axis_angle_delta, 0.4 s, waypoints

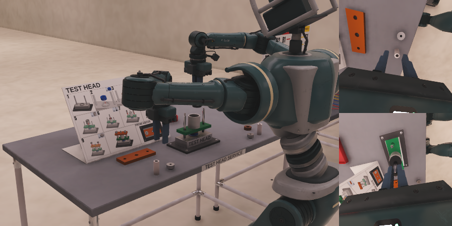R 453 -6 226, 0 -1 -100, -100 1 0, 11. L 354 276 123, 1 -1 -100, -100 2 -1, 35. Base. Camera -645 1149 628, 71 -64 -30, -67 -74 0

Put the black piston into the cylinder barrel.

right position: 0.2 1.2 -2.7; rotation: 0.73 -0.66 -0.16 0.3; gripper: 0.0
left position: -1.2 3.0 -4.4; rotation: 0.35 0.58 0.74 0.9
base: 0.0 0.0 0.0
